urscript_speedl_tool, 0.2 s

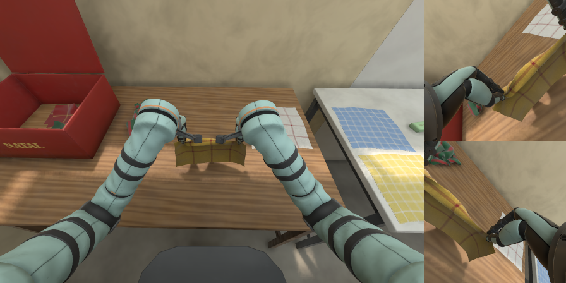R 84 421 333, 0 100 2, 2 -2 100, 0, tips 13 32 105, 18 41 105, 3 38 104. L -93 420 336, 0 100 1, -2 1 -100, 0, tips 14 -31 104, 18 -40 105, 3 -36 105. Base. Head 0 46. Camera 1375, 0 79 61, 100 0 0

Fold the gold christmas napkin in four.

speedl(in_tool([0.004, -0.093, 0.001, 0.00, 0.01, -0.02]), a=5) # right
rq_move(255) # right
set_thumb([-0.001, 0.007, 0.001]) # right
set_index([0.000, 0.000, 0.000]) # right
set_middle([0.000, 0.000, 0.000]) # right
speedl(in_tool([-0.002, 0.097, 0.004, 0.00, -0.02, -0.02]), a=5) # left
rq_move(255) # left
set_thumb([0.000, 0.000, 0.000]) # left
set_index([0.000, 0.000, 0.000]) # left
set_middle([0.000, 0.000, 0.000]) # left
set_base([0.000, 0.000, 0.00])
set_head([0.00, 0.00])
